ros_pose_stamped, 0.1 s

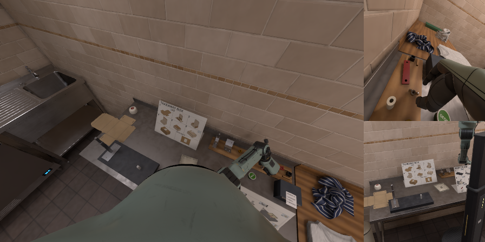R 421 -558 71, 14 -10 -99, -63 -78 -1, 23, tips 20 27 149, 20 86 150, 8 52 90, -13 49 80. Base. Head 6 53. Camera 104 7 963, 60 6 -80, 10 -100 0
pose: {position: {x: 0.4206, y: -0.5578, z: 0.0715}, orientation: {x: 0.939, y: -0.333, z: 0.082, w: 0.026}}
gripper: {position: 0.0230}
thumb: {thumb_x: 0.0196, thumb_y: 0.0268, thumb_z: 0.1485}
index: {index_x: 0.0199, index_y: 0.0855, index_z: 0.1500}
middle: {middle_x: 0.0082, middle_y: 0.0521, middle_z: 0.0901}
ring: {ring_x: -0.0133, ring_y: 0.0485, ring_z: 0.0797}
base: {forward: 0.0000, left: 0.0000, turn_left: 0.000}
head: {pan: 0.100, tilt: 0.925}

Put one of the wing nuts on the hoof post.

pose: {position: {x: 0.4211, y: -0.5610, z: 0.0583}, orientation: {x: 0.947, y: -0.308, z: 0.085, w: 0.028}}
gripper: {position: 0.0150}
thumb: {thumb_x: 0.0196, thumb_y: 0.0324, thumb_z: 0.1485}
index: {index_x: 0.0199, index_y: 0.0808, index_z: 0.1499}
ring: {ring_x: -0.0133, ring_y: 0.0484, ring_z: 0.0791}
base: {forward: 0.0001, left: 0.0000, turn_left: 0.000}
